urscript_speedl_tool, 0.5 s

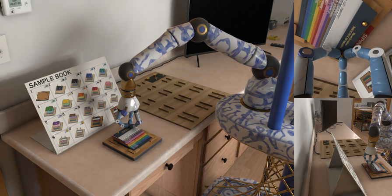R -73 687 1094, 0 100 0, -78 0 63, 8, tips 0 -15 131, 10 5 132, -9 5 132. Base. Camera 1492, 0 45 89, 100 -1 0

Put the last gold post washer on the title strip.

speedl(in_tool([0.000, 0.000, 0.000, 0.00, 0.00, 0.00]), a=5)
rq_move(204)
set_thumb([0.000, -0.014, 0.002])
set_index([0.019, 0.013, 0.002])
set_middle([-0.017, 0.010, 0.002])
set_base([0.000, 0.000, 0.000])
